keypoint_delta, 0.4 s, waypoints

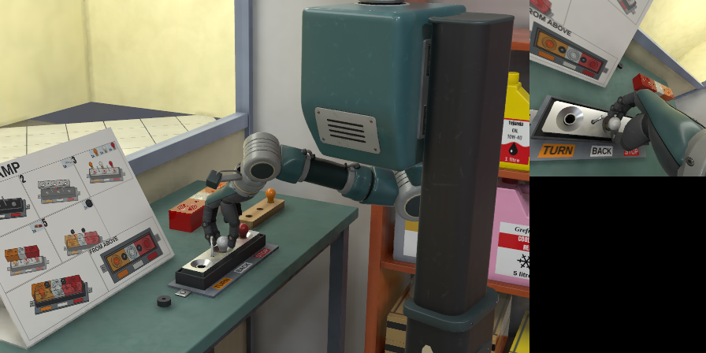R -84 579 1386, 1 100 0, -67 1 74, 18, tips 9 29 123, 31 60 124, 10 64 125, -10 43 56, -22 42 51. Base. Camera 636, 0 30 95, 100 0 0

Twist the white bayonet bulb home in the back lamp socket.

R499500498514499486487499513t507492501i496511501m498510499r500498504l500499504 B500500500
